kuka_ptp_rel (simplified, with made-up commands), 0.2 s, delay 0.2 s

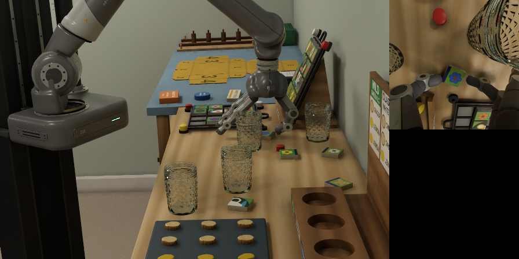R joints -39 33 -1 99 -15 60 166, 492 341 17, -4 -3 -100, -82 -57 5, 52, tips 0 -38 161, 30 124 157, 0 36 163, -30 124 157. Torso joints 687. Base. Camera 1367 -1140 563, -58 76 -30, 81 59 -6

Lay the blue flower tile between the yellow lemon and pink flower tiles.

PTP_REL {A1 -0.22, A2 0.08, A3 -0.29, A4 0.05, A5 0.23, A6 -0.15, A7 -0.11}
GRIP(51.8)
